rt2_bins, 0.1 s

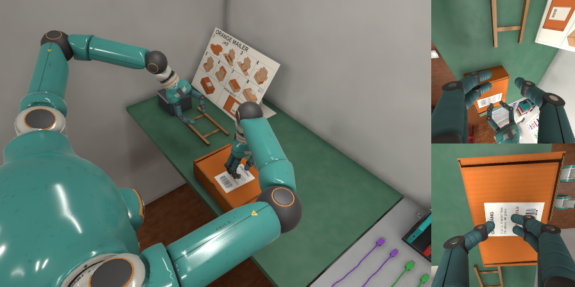R 536 2 105, 0 1 -100, -100 3 0, 28, tips 0 -23 144, 12 21 145, -12 24 146. L 528 252 173, 39 -36 -85, 90 -2 43, 39, tips 0 29 146, 12 -28 147, -12 -27 146. Base. Camera 84 -443 840, 43 57 -70, 81 -59 2

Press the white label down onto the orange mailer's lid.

0 128 128 123 127 128 128 189 128 128 128 128 130 128 128 128 128 129 128 128 128 128 127 175 128 128 128 128 128 128 128 128 128 128 128 128
